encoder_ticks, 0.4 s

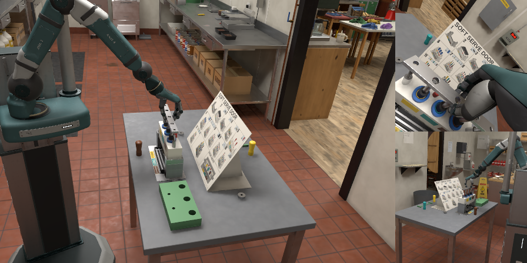R joints -70 22 118 2 -2, 229 506 1078, 3 1 -100, 31 95 1, 21, tips 16 25 125, 22 60 126, 4 62 126. Torso joints 748. Base. Camera 1329 -102 1714, -72 49 -49, 53 84 7
1251,2297,3394,2071,2024,21,16,25,125,22,60,126,4,62,126,748,0,0,2048

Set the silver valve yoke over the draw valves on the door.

1250,2311,3396,2054,2024,6,18,46,119,20,43,119,5,57,124,748,0,0,2048
